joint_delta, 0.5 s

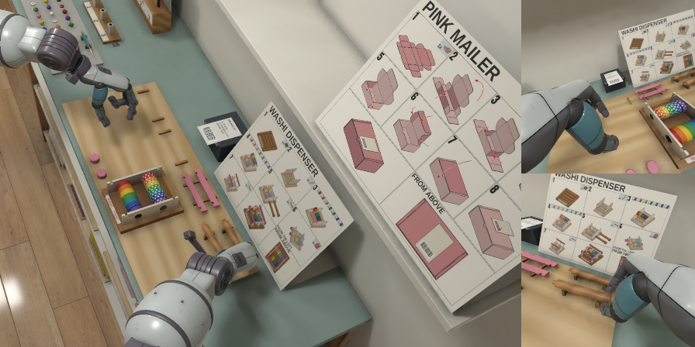R joints 97 52 -95 86 65 -32 53, 842 -253 56, 0 34 -94, 100 0 0, 9, tips 21 38 153, 24 80 155, 9 54 84. L joints 64 57 -45 113 51 -62 54, 722 238 152, 1 -31 -95, -100 -3 0, 29, tips 22 -24 154, 22 -92 155, 9 -54 92. Torso joints 475. Base. Camera 403 -839 1388, 39 48 -79, 88 -45 16

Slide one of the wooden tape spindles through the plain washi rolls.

R476550517642372457643491t502520494i503481494m500501496 L499500499499499501500501t500500500i500500500m500500500 B500500500
